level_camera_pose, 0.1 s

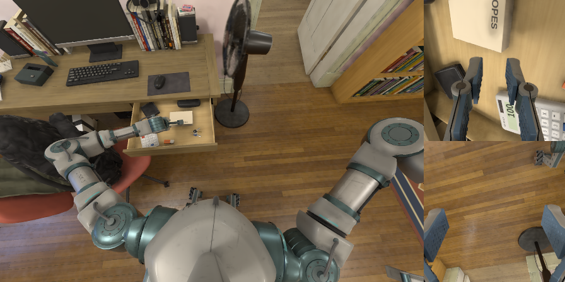R 509 501 -160, 0 100 0, -99 0 14, 96. L -257 787 452, -4 85 52, 7 52 -85, 25. Base. Camera 877, 0 92 40, 100 0 0
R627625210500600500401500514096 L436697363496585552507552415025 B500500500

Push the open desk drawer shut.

L439689355496588547507547412020
